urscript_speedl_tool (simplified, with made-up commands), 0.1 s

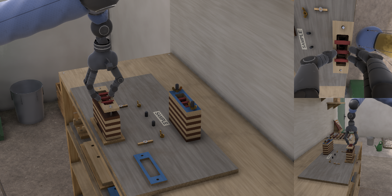R -186 841 1636, -4 100 2, -94 -3 -35, 34, tips 0 -30 176, 15 26 178, -15 26 178. Base. Camera 1025, -1 47 88, 100 3 0

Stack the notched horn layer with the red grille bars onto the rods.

speedl(in_tool([-0.001, -0.003, 0.051, 0.00, 0.00, 0.00]), a=5)
rq_move(223)
set_thumb([0.000, 0.000, 0.000])
set_index([0.000, 0.000, 0.000])
set_middle([0.000, 0.000, 0.000])
set_base([0.000, 0.000, 0.00])
